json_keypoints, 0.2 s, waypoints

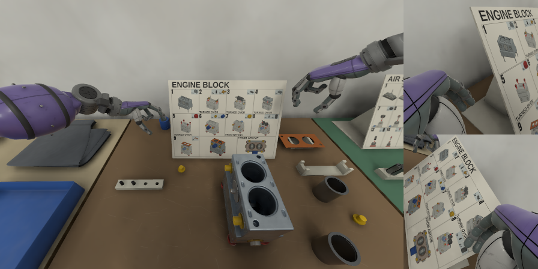R 531 -317 1043, 0 0 -100, 71 71 0, 38, tips 15 20 124, 24 73 125, 6 74 125, -10 40 66. L 589 182 914, -18 -53 -83, -89 45 -10, 67, tips 15 -6 124, 24 -88 125, 6 -88 125, -10 -40 66. Base. Head 0 45. Camera 182 0 1265, 71 0 -71, 0 -100 0
{"right": {"points": [531.1, -316.9, 1162.7, 510.1, -337.9, 1042.9, 551.3, -296.9, 1042.6], "thumb": [15.1, 20.1, 123.9], "index": [23.8, 73.0, 125.5], "middle": [6.4, 73.6, 125.2], "ring": [-9.9, 40.0, 66.2]}, "left": {"points": [610.6, 245.2, 1013.1, 550.6, 201.3, 909.2, 627.9, 161.7, 918.1], "thumb": [15.4, -5.8, 124.2], "index": [24.0, -88.0, 125.4], "middle": [6.0, -88.3, 125.4], "ring": [-9.9, -40.4, 65.8]}, "base": [0.0, 0.0, 0.000], "head": [0.000, 0.785]}

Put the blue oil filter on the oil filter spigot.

{"right": {"points": [530.7, -316.7, 1162.8, 509.6, -337.8, 1042.9, 551.1, -296.4, 1042.6], "thumb": [15.1, 20.4, 124.3], "index": [23.6, 72.3, 125.2], "middle": [6.4, 73.4, 125.1], "ring": [-9.9, 40.2, 65.6]}, "left": {"points": [636.0, 231.8, 1018.3, 581.4, 206.0, 905.7, 655.5, 160.2, 914.3], "index": [23.9, -88.1, 125.4], "middle": [6.0, -88.5, 125.4], "ring": [-9.9, -40.4, 65.6]}, "base": [-0.1, -0.1, 0.000], "head": [0.000, 0.783]}
